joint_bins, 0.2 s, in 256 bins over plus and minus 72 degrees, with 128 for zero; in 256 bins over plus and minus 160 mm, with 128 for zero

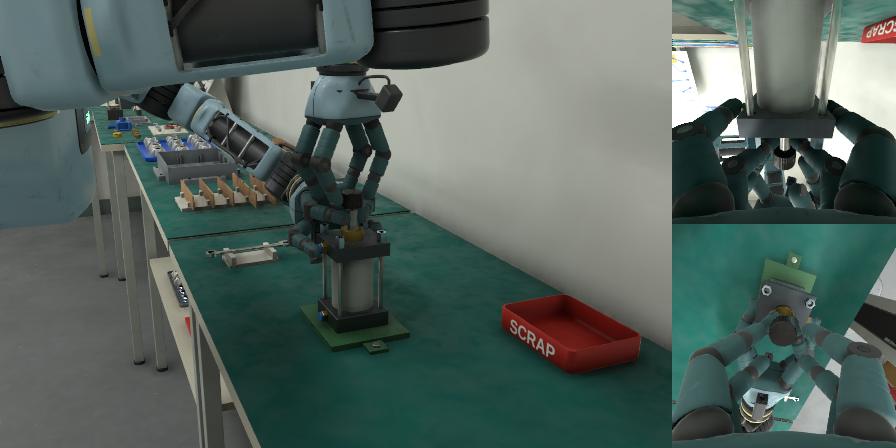R joints 96 21 -89 104 96 -92 -114, 402 -12 172, 0 0 -100, -96 -29 1, 33, tips 18 -24 131, 19 25 131, -19 23 131, -19 -23 131. L joints 65 50 -99 105 5 33 -36, 407 -22 121, 0 -100 -7, 100 0 0, 70, tips 18 40 131, 19 -46 131, -19 -10 131, -19 12 131. Torso joints 662. Base. Camera 120 -714 359, 35 89 -29, 93 -36 -1

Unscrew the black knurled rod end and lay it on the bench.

128 128 127 125 128 128 169 75 128 128 128 128 128 128 128 128 128 128 127 128 128 128 128 128 128 128 128 126 128 128 128 128 128 128 128 128 128 128 128 128 129 128 128 128
